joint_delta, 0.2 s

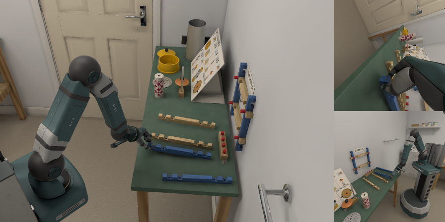R joints -3 30 139 -36 -47, 519 10 41, 34 -42 -84, 78 62 0, 7, tips 15 31 124, 16 62 126, 7 44 70. Torso joints 607. Base. Camera -111 -741 1095, 53 54 -65, 73 -69 2

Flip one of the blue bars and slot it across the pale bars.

R499410513578501493t501505499i501494499m500500497 B500500500
